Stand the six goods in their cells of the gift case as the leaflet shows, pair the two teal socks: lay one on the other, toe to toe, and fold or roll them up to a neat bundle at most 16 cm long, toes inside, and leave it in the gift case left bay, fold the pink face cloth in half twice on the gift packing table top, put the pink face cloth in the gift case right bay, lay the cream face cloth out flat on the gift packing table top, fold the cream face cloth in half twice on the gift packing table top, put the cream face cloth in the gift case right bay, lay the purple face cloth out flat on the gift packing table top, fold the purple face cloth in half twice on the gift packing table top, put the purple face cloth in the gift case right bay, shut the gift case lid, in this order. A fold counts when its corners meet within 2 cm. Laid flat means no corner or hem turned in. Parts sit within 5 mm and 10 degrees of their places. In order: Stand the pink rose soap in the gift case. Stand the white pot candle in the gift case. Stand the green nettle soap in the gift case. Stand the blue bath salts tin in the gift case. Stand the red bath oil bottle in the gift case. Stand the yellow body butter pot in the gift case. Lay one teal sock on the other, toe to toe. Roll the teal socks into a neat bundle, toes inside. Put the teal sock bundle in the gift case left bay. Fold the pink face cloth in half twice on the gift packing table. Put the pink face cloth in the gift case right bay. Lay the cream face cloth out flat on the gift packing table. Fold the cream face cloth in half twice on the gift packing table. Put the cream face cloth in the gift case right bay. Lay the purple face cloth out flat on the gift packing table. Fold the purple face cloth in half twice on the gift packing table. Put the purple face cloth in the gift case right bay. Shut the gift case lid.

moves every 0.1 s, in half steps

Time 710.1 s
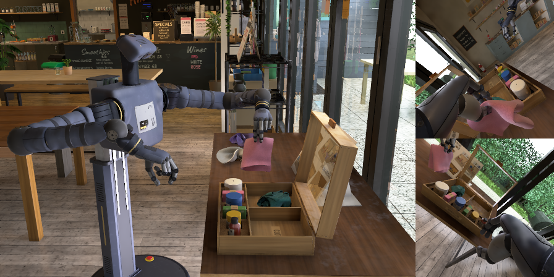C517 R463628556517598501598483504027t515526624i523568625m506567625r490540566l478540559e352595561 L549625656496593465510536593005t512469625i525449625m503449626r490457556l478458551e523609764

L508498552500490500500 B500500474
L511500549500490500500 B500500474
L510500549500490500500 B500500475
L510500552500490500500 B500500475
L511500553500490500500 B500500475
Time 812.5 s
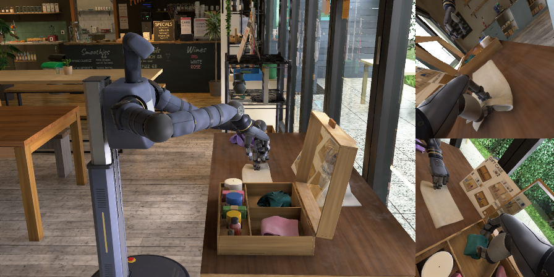C517 R544633625500600500588500547026t515526624i524567626m506567625r490540566l478539560e462586561 L555679713499596472505528596005t515469625i524449626m507449625r490460563l479461557e488636779

L500490492506500501500r500500497
L500486490506500499500t502474491i497512495l500500498
L500482490506500499500r500500497l500500498
L498480489508500500500m499511494l500500498
L499480487508500500500r500499497l500499498
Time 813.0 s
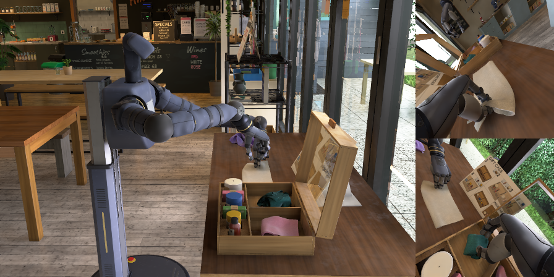C517 R544633625500600500588500547026t515526624i524567626m506567625r490540566l478539560e462586561 L555675710499597478505522597005t515470625i523451625m507449626r490460560l479460554e490633779

L499482487508500500500r500499497l500499498
L501482488506500499500t502473491l500499498
L500486490506500499500r500499498e510484502
L499490494l500499499e508488502
L500492498502500500500r500499499
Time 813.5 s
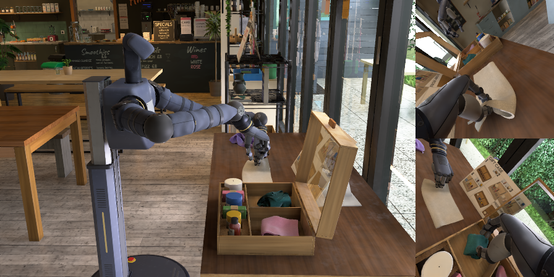C517 R544633625500600500588500547026t515526624i524567626m506567625r490540566l478539560e462586561 L555671708499599484505516599005t515470626i523451625m509450625r490458556l478458551e492630779

L498498498r500498499
hold
hold
hold
L501496496502500498500
L500490490506500499500
